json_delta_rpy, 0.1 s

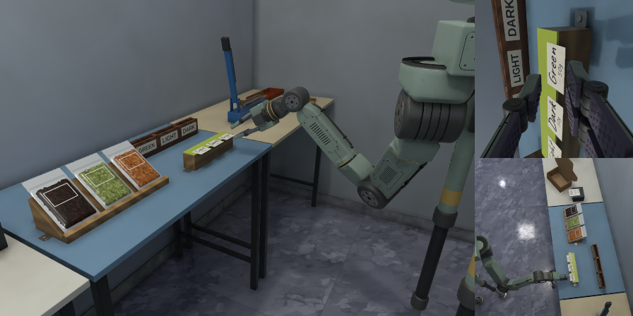R 739 -322 91, 82 -17 -55, -53 11 -84, 24. Base. Camera 377 769 484, 29 -87 -40, -95 -32 0

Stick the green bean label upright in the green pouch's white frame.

{"arm": {"position": {"x": 1.5, "y": -0.2, "z": -2.2}, "rotation": {"roll": 0.0, "pitch": -0.5, "yaw": 0.0}}}
